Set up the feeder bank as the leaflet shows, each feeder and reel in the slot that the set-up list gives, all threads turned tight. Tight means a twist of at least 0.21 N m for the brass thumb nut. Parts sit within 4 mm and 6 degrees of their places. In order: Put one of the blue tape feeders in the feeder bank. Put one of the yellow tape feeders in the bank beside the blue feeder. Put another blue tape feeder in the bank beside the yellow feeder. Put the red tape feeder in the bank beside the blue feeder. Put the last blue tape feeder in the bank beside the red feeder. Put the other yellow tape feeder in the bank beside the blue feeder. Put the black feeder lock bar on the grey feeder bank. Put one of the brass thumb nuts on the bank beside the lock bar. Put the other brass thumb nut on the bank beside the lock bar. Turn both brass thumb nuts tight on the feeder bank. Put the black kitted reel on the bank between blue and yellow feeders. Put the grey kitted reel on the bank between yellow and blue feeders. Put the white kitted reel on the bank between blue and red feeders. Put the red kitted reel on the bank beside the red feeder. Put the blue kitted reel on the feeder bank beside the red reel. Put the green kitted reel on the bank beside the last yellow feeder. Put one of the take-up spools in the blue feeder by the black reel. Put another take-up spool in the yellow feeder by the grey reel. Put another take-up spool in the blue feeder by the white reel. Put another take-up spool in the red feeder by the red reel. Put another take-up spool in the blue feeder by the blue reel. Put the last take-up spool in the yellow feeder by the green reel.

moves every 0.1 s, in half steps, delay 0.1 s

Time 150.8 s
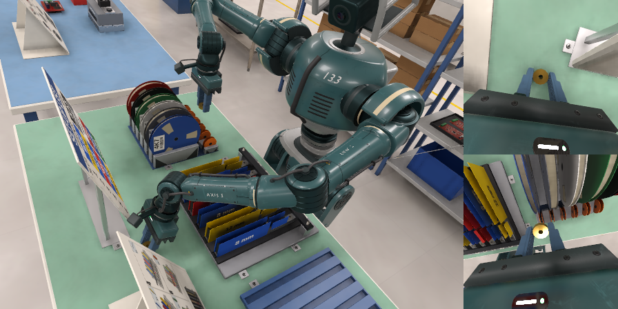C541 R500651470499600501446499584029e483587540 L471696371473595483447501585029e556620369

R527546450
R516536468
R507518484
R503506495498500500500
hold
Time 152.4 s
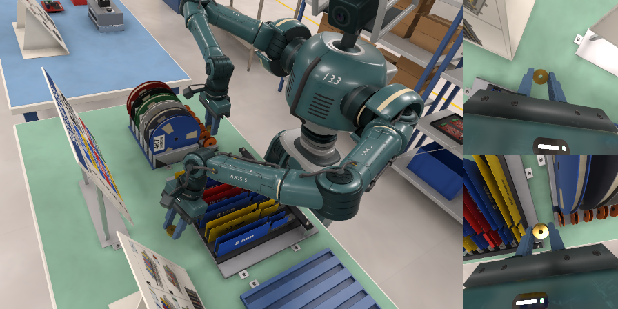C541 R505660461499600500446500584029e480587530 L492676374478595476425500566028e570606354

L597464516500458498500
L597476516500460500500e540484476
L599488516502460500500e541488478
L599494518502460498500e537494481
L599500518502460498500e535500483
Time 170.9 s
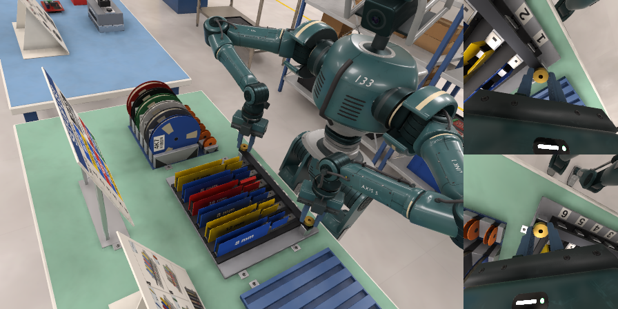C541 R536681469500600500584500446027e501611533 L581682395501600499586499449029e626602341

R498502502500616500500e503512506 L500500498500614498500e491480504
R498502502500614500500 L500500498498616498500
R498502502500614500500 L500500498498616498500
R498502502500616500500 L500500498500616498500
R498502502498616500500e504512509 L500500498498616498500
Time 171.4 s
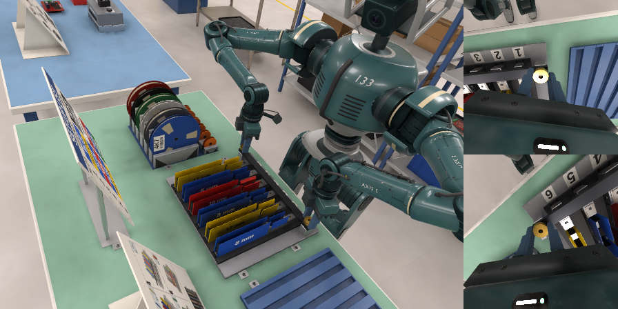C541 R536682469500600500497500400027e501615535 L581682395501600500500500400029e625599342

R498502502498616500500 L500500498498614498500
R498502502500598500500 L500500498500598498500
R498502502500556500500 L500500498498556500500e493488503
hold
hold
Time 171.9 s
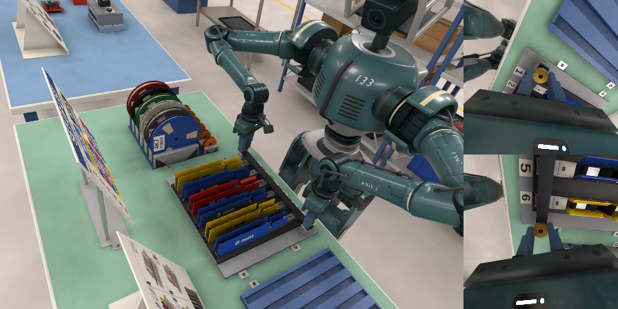C541 R536682469500600500436500423027e502617536 L581682395500600499439500421029e623596342

hold
R500500500500500500500
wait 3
R500500500500500500511 L500500498500500500510
L500500498500500500509
hold
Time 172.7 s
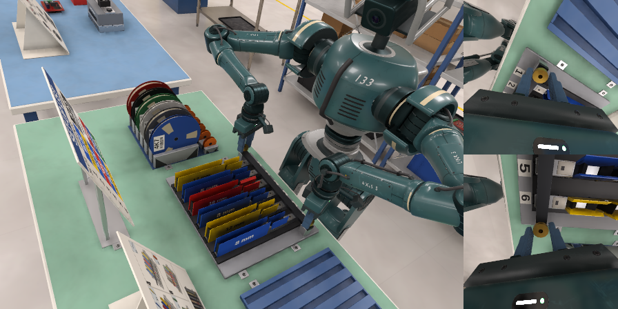C541 R536682469500600500435500424038e502617535 L581682395501600500439500421038e624596342

R500500500
R500500500500488500500 L500500500498490500500
R498500502500448500500 L500500500498450500500
R498500502500408500500 L500500502500408500500
R500500500500388502500e495482495 L500500500500388500500
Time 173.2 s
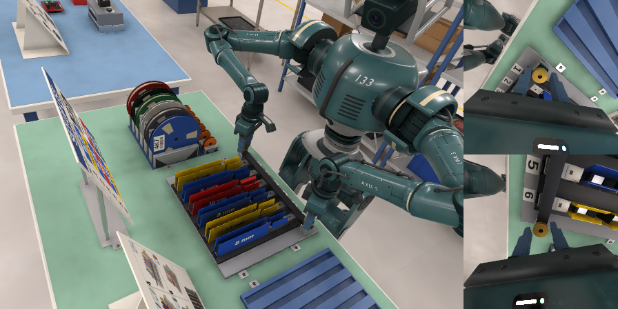C541 R536682469500600500465500406038e502616536 L581682395501600499468499405038e624597342

R500500500500386502500 L500500500500386502500
R500500500500386500500 L500500500500384502500e506510499
R500500500502384500500 L500500500500384502500
R500500500502384500500 L500500500500384500500
R500500500500384500500e497480494 L500502500500386500500
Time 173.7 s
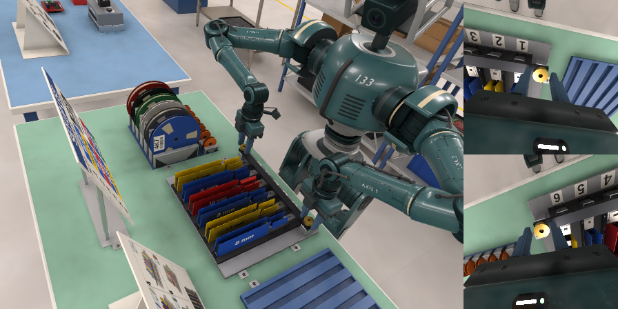C541 R536682469499600500563501422038e501612534 L581682395501600499566499425038e626601342

R500500500500386500500 L500500500500386500500
R500500500500386500500 L500500500500384502500e504510501
R500500500500384500500 L500500500498384502500
R500500500500384500500 L500500500498386500500
R502500500500384500500e498480490 L500500500500386500500
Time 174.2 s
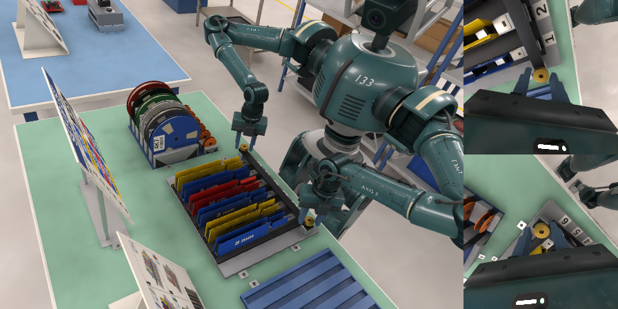C541 R536682469499600500599501514038e500608533 L581682395501600499598499518038e627605341

R500500498502386500500 L500500500500384502500
R500500498500386502500 L500500500500384502500
R500500500500386500500 L500500502500386502500e504508499
R500500502500384500500 L500500500500386500500
R500498500502384500500e498482490 L500500500500384500500
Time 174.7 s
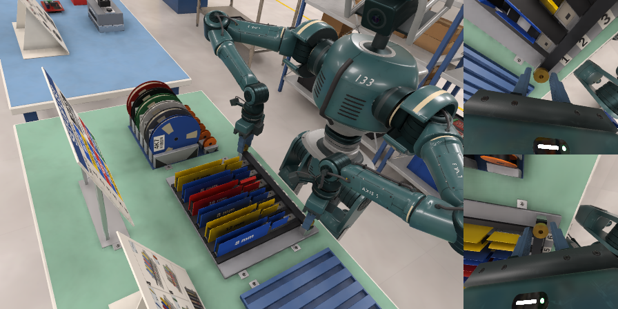C541 R536682469499600500539501592038e500604531 L581682395501600499535501594038e628608341

R500498498500384500500 L500500500500384502500
R500500498500386500500e500478488 L500500500500384502500
R500502502500386502500 L500500500500386502500
R500500500500384502500 L500500500500386500500
R500498500502384500500 L500500500500386500500e504508499
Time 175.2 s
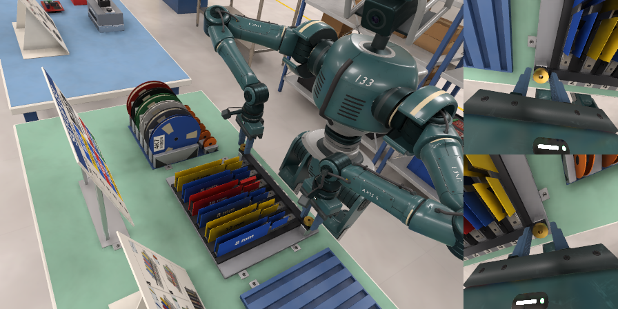C541 R536682469499600499440500580038e500599529 L581682395501600499437501578038e630612341

R500500500502384500500 L500502500500384502500
R500500500500386500500e502480487 L498500500500384502500
R500500498500386500500 L500500500500384502500
R500500498500384502500 L500500500500386500500e502512502
R500500500500394502500 L500500500500396500500
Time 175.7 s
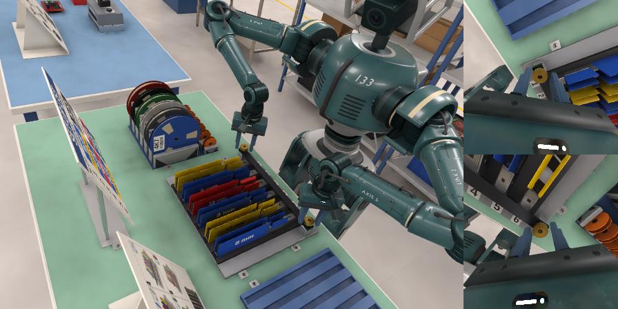C541 R536682469499600500400499500038e500595527 L581682395500600499400500496038e631614342

R500500500500436500500 L500500500500436500500
R500500502500476500500 L500500500500476500500
L500500500
R500500500500500500462 L500500500500500500462
hold
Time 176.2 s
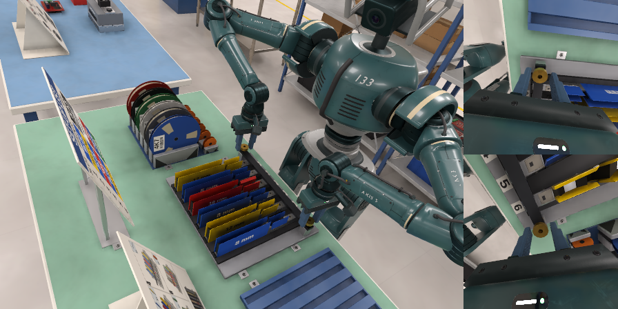C541 R536682469499600500408499461036e500593526 L581682395501600499409500458034e631616342

hold
hold
R500500500500512500500 L498500500500510502500
R500500500500552500500 L498500500500550502500e496490501
R500500500500592500500 L498500500500592500500
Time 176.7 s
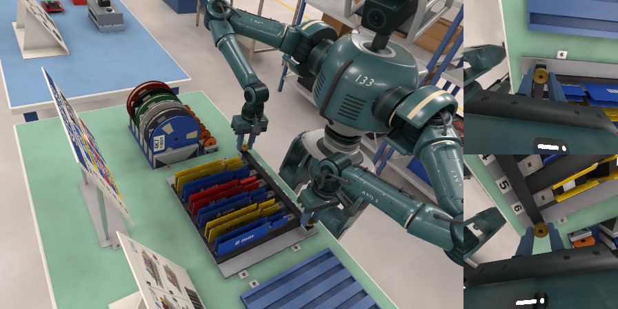C541 R536682469499600500403499476029e500594526 L581682395501600499404501471028e631615342

R500500500500610500500e499512504 L498500500500612500500
R500500500500614498500 L498500500500616500500
R498500500500616498500 L498500500500616500500
R498500500498616500500 L500500500500616500500e496484499
R498500500498616500500 L500500500500616498500
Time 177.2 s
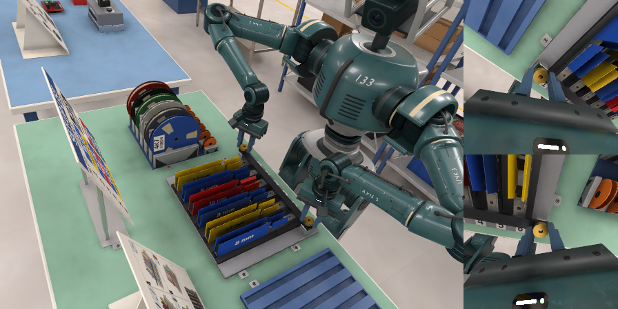C541 R536682469499600500428499570029e499599528 L581682395500600499426501567028e630612341

R498500500498616498500e502512510 L500500500500614498500
R498500500500616498500 L500500500500614498500
R498500500500614498500 L500500500500616498500
R498500500498616500500 L500500498500616498500e494484499
R498500500498616500500 L500500498500616500500
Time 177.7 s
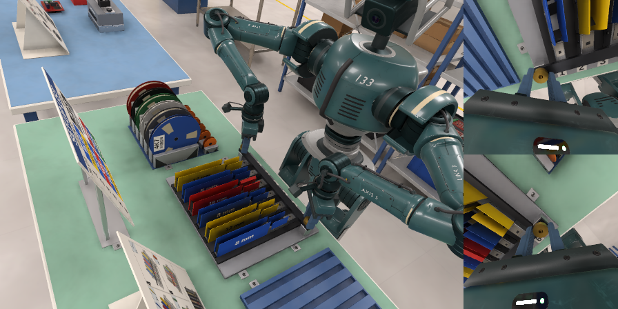C541 R536682469499600500523500597029e500603530 L581682395501600500519500598028e629609341

R498500502498616500500 L500500498500614500500
R498500502498616500500e502514510 L500500498500614498500e492488501
R498500502500616500500 L500500498498616498500
R498500502500616500500 L500500498500616498500e492484500
R498500502500616500500 L500500498500616498500
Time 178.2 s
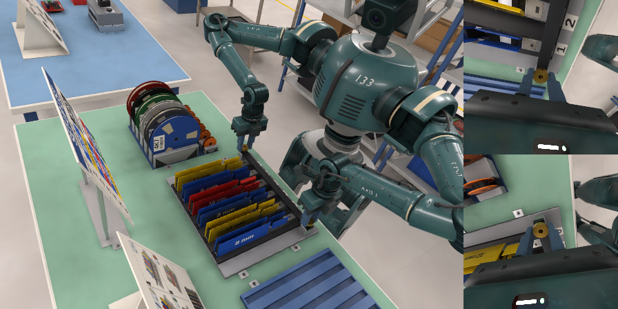C541 R536682469500600500596500529029e500608532 L581682395501600500594499533028e627605341

R498500502500614500500e501510508 L500500498500614500500
R498500502500614500500 L499500496498614500500
R498500502500616500500 L499500496498616500500e491484504
R498500502500616500500 L499500496498616498500
R498500502500616500500 L499500496500614498500
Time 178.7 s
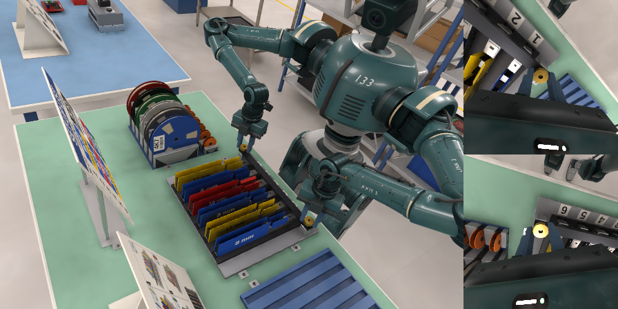C541 R536682468500600500574500433029e501612534 L581683395501600499577499436028e626602342

R498500502500616500500 L500500498500614498500e492484501
R498500502500616500500e503512506 L500500498498616500500
R498500502500616500500 L498500498498616500500
R498500502500616500500 L498500498500616498500
R498500502498616500500e504512509 L498500498500614498500
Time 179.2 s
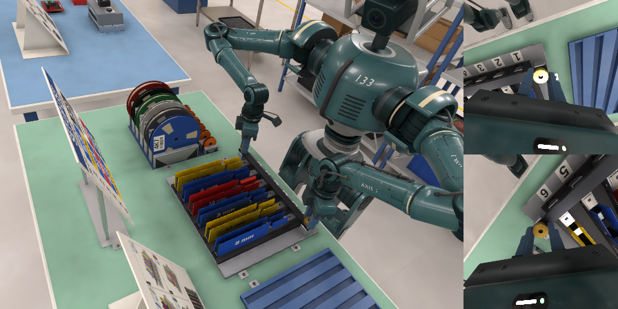C541 R536682468499600500480500402029e502616535 L581683395501600499484499401028e624598342

R498500502498604500500 L498500498500604500500
R498500502500564500500 L498500498500566500500
R498500502500524500500
hold
hold
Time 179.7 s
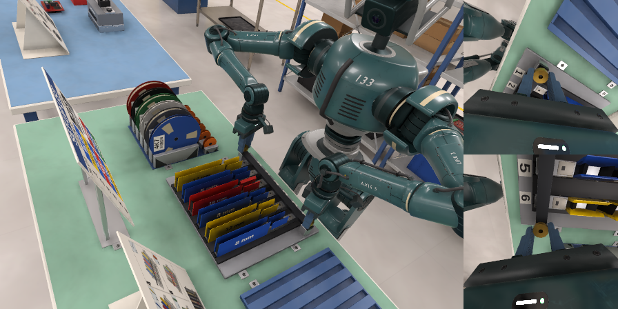C541 R536682469500600500436500424029e502618536 L581683395501600499439500421028e623596342

R500500500500500500500
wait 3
R500500500500500500510 L498500498500500500510
R500500500500500500509
hold
hold
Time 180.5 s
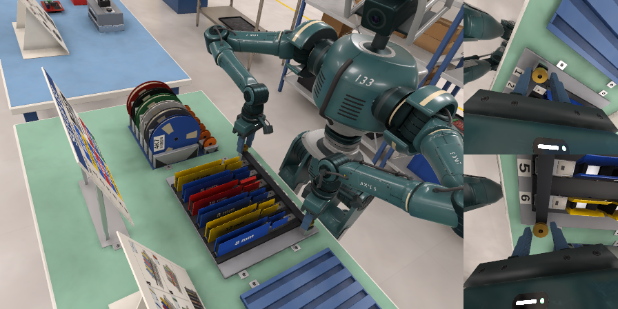C541 R536682468500600500435500424038e502618536 L581683395501600499439500421038e623596342

R500500500500494500500 L502500502500494500500
R498500500500458500500 L502500500500458502500
R498500502500414500500 L500500500500414502500
R498500502500390500500e497480496 L500500500500390500500
R500500500500386500500 L500500500500386500500
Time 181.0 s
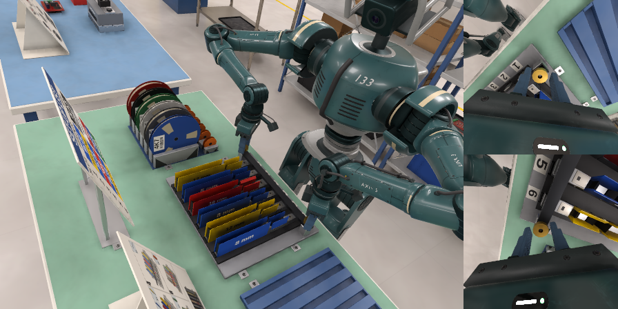C541 R536682469500600500480500402038e502616536 L581683395501600499485499401038e624599342

R500500500500384502500 L500500500498386502500e504514499
R502500500500384500500 L500500500498384502500
R500500500502384500500 L500500500500384502500
R500500500502386500500 L500500500500384500500e504512499
R500500500500386500500 L500500500500386500500
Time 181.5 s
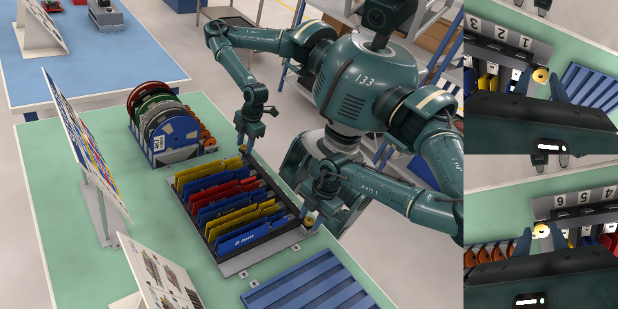C541 R536682469500600500574501433038e501612534 L581683395501600499577499437038e626603341

R500500500500386500500e497480493 L500500500500386502500
R500500500500384500500 L500500500500384502500e504510501
R500498498500384500500 L500500502500384500500
R500498500500384500500 L498500500500386500500
R500500500500386500500 L500502500500386502500
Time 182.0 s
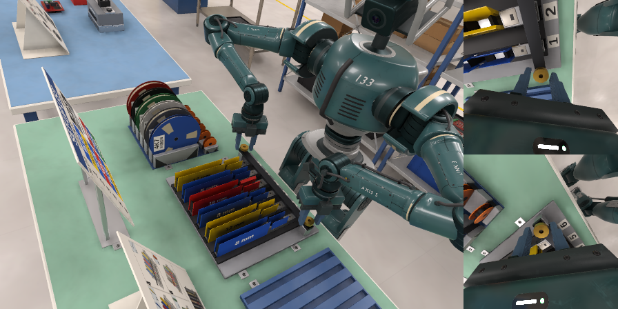C541 R536682469499600500595501530038e500608533 L581683395501600499594499534038e627606341

R500500500500386500500e498478490 L500500500500384502500
R500500500500384500500 L500500500500384500500e504510499
R500500498500384500500 L500500500500386500500
R500500500500386502500 L500500500500386500500
R500500500500386502500 L500500500500384502500e504508501
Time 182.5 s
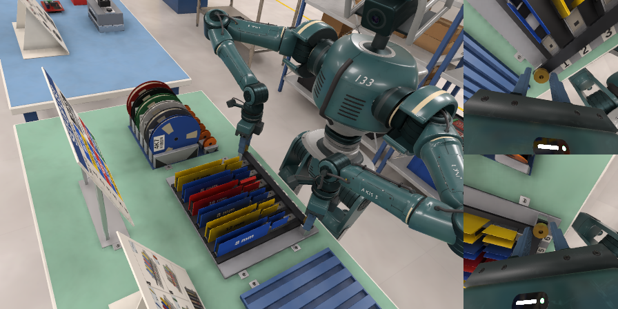C541 R536682469499600500523501597038e500603531 L581683395501600499519501598038e629610341

R500500500502384500500 L500500500500384502500
R500500500502384500500 L500500500500386500500
R500500498500384500500e500482490 L500500500500386500500
R502500500500386500500 L500500500500384500500
R500500500500386500500 L500500500500384502500e504508501
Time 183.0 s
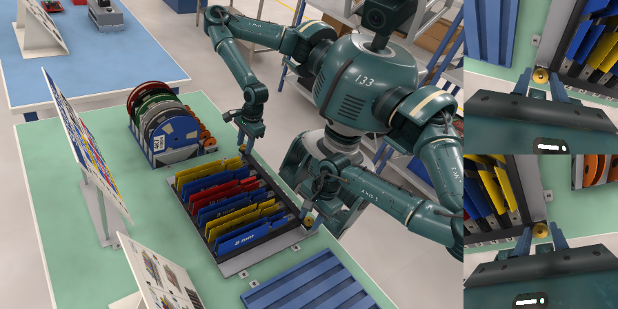C541 R536682469499600500428500569038e500599528 L581683395501600499425501566038e630613341

R500500500500384502500 L500500500500384502500
R500500500500384502500 L500500500500386502500
R502500500502384502500e499478484 L500500500500386500500
R500498500502390500500 L500500500500390500500
R500500500500426500500 L500500500500426500500
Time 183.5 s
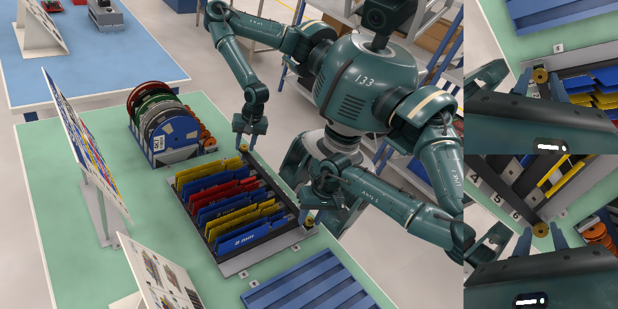C541 R536682469499600500403499474038e500594526 L581683395501600499404500471038e631616342

R498500500 L500500500500470500500
R500500500
R500500500500500500462 L500500500500500500462
R500500500
hold
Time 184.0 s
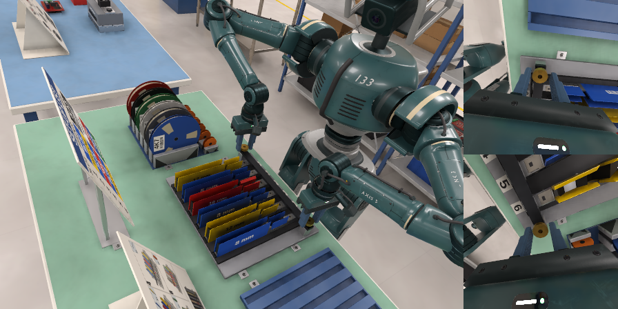C541 R536682469499600500408499461029e500594526 L582683395501600499409501458029e632616342

hold
R500500500500506500500 L498500500498506500500
R500500500500542500500 L498500500498542500500
R500500500500586500500e499510504 L498500500500584500500e495486497
R500500500500610500500 L498500498500608500500
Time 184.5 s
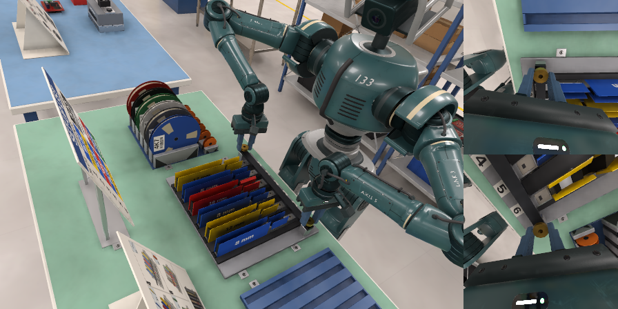C541 R536682469499600500400499491028e500595526 L581683395501600499401501486027e631615342

R500500500500614500500 L498500498500616500500
R498500500500614500500 L498500498500616500500
R498500500498616498500e500514510 L498500498500616498500e491484498
R498500500498616500500 L498500498500616498500
R498500500498616500500 L498500498500616498500
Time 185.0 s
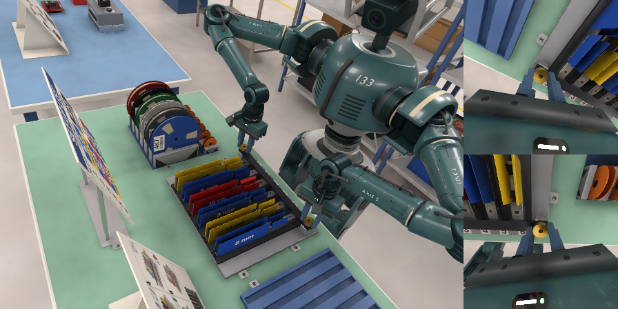C541 R536682469499600500441499581028e499599528 L581683395500600499437501578027e630612341

R498500500500616498500 L498500498500616498500e494486499
R498500500498614498500 L498500498500616498500
R498500500498614500500e501512508 L498500498500616498500
R498500500500616500500 L498500498498616498500
R498500502500616500500 L498500498498616498500e489482498
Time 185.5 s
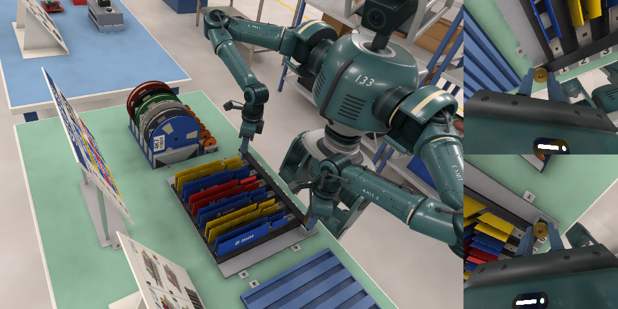C541 R536682469499600500529500596028e500603530 L581683395501600500525500597027e630610341

R498500502500616500500 L498500498498616498500
R498500502500616500500 L500500498498616498500
R498500502500616500500e501512508 L500500498500616500500
R498500502500616500500 L500500498500616500500
R498500502500614500500 L500500498500616498500e490482500
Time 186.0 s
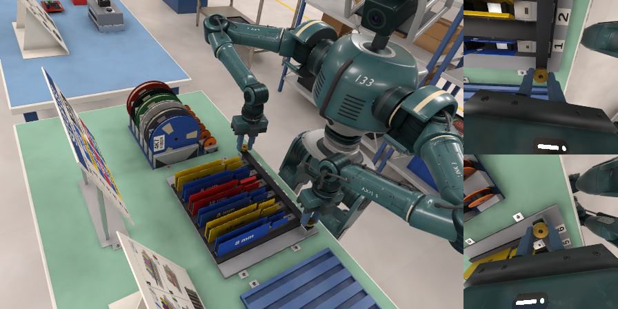C541 R536682469500600500599500513028e500608532 L581683395501600500598499518027e628606341

R498500502500614500500 L500500498498616498500
R498500502500616500500 L500500498498616498500
R498500502500616500500e503514506 L500500498500616498500
R498500502500616500500 L500500498500614498500
R498500502500616500500 L500500498500614498500e487480505
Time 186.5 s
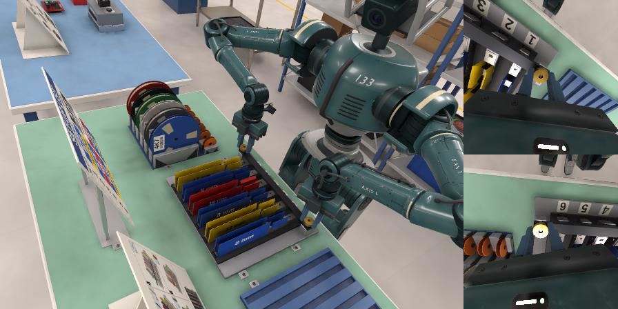C541 R536682469499600500562500422028e501613534 L581683395501600499565499424027e626602341

R498500502500616500500 L500500498498616498500
R498500502500614500500e503514506 L500502498498616498500
R498500502500614500500 L500502498498616498500
R498500502498616500500e503510507 L500502498498616498500
R498500502498612500500 L500502498498610498500
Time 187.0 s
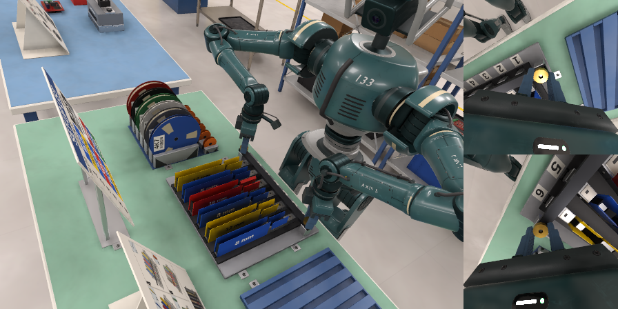C541 R536682469499600500464500407028e502617535 L581683395500600500468500405027e624598342

R498500502500574500500 L500502498498574498500
R500500502500530500500
hold
hold
L500500500500500500500
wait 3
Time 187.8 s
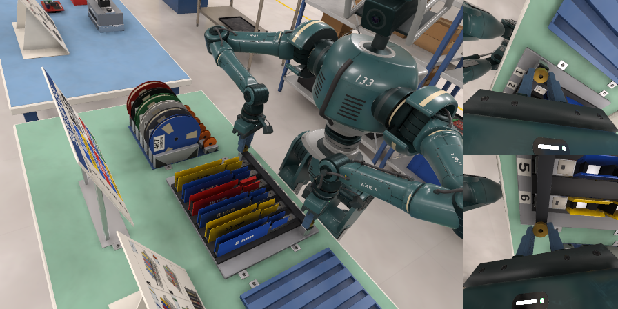C541 R536682469499600499436499424027e502618536 L581683395500600500439500421027e624597342

R498500502500498500511 L500500500500500500511
hold
hold
hold
L500500500500498500500
R502500500502468500500 L500500500498466500500
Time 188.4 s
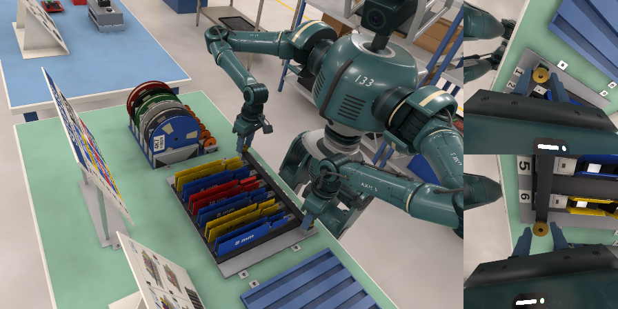C541 R536682469499600499436499423038e502618536 L581683395500600499439500421038e624597342

R502500500502422500500 L500500498498422500500
R500500498500394500500 L500500498500394500500
R500500498500386500500e495480495 L500502498500386502500
R500500500500384500500 L500502500500384500500e502510500
R500500500500384500500 L500500502500384500500
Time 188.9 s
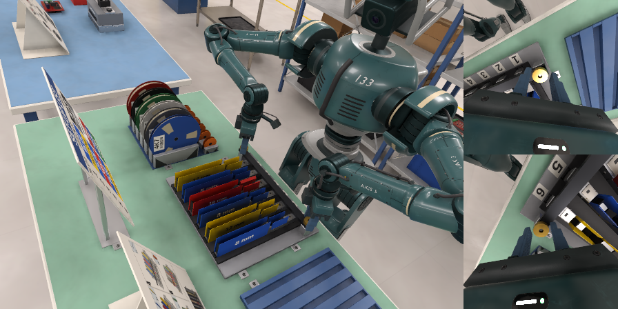C541 R536682469499600500507500400038e501615535 L581683395501600499511499401038e625601342

R500500500502386500500 L500498500500386502500
R500500500502386500500 L500500500498386502500
R502500500500384500500e497478493 L500500500498384500500
R500500500500384500500 L500500500500384500500
R500500500500384500500 L500500500500386502500e504510501
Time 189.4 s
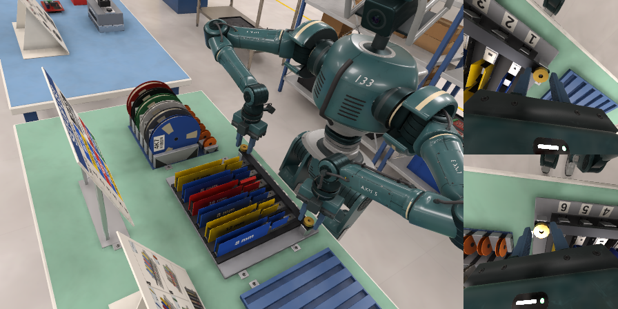C541 R536682469499600500590501456038e501610533 L581683395501600499591498459038e627605341

R500500500500386500500 L500502500500386502500
R500498500500386500500 L500500500500384502500
R500500500500384500500 L500500500500384500500
R500500498500384500500e496480491 L500500500500386500500e502510502
R500500498500384500500 L500500500500386500500
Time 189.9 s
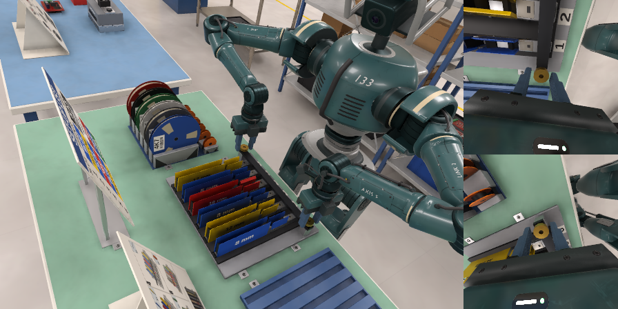C541 R536682469499600499584501554038e500607532 L581683395501600499582500558038e628608341

R500500500502386502500 L500500500500384502500
R500500502502386502500 L500500500500384502500e506512501
R500498500500384500500 L500500500500384502500
R500500500500384500500e500478490 L500500500500386500500
R500500500500384500500 L500500502500386500500
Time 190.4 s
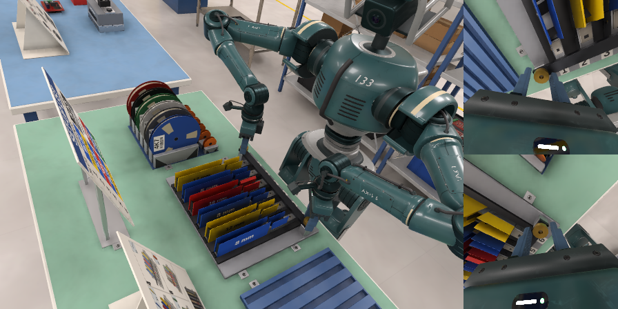C541 R536682469499600500496500600038e500602530 L581683395500600499492501600038e630611341

R502500500502386500500 L500500500500384500500
R500500500502386500500 L500500500500384502500e501508504
R500500498500384500500 L500500500500386502500
R500500500500384500500 L500500500500386502500
R500500500500386502500e500478488 L500500500500384500500
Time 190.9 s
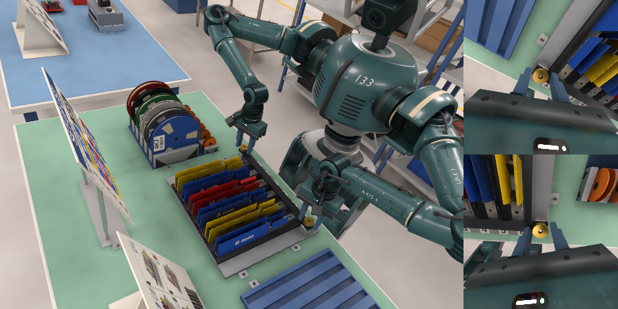C541 R536682469500600500412500547038e500598528 L581683395500600499410501544038e631614342

R500500500500386502500 L500500500500384500500
R500500500500386500500 L500500500500386500500e504508499
R500500500502418500500 L500500500500418502500
R500498500500462500500 L498500500498462502500
L500500500500492500500
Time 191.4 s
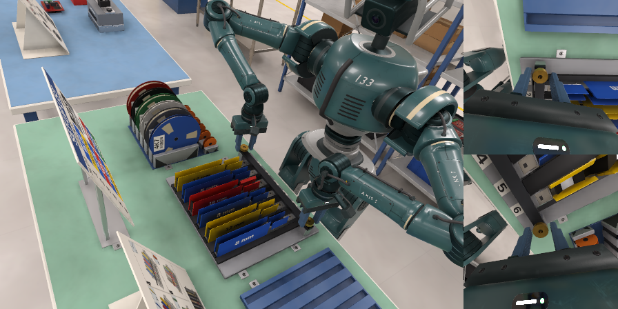C541 R536682469499600500407499463038e500594526 L581683395500600499409500459038e632617342

R500500500500500500462 L500500500500500500462
hold
hold
hold
L498500498500502500500
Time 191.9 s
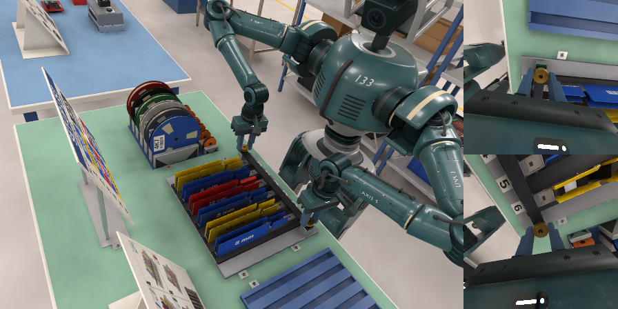C541 R536682469499600500408499462029e500594526 L581683395501600499409500458029e632617342

R500500500500532500500 L498500498500534500500
R500500500500578500500 L498500498500578500500
R500500500500608500500e499514506 L498500498500606498500
R500500500500614500500 L498500498500616498500
R498500500500614500500 L498500498500616498500e491482498
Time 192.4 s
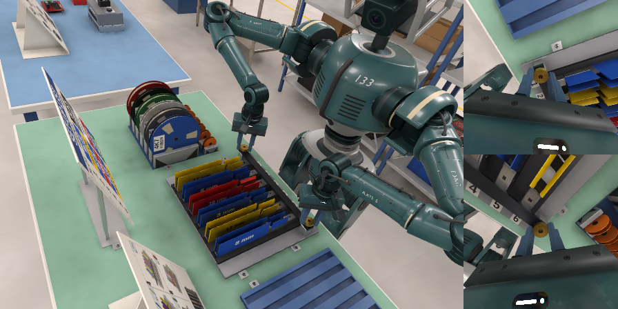C541 R536682469499600500404499527029e499597527 L581683395500600499403501522029e631615342

R498500500498616500500 L498500498500616498500
R498500500498616500500 L500500498500616498500
R498500500500616500500e500514508 L500500498500618498500
R498500500500616498500 L500500498498618498500
R498502500498616498500 L500500498498616498500e490486500
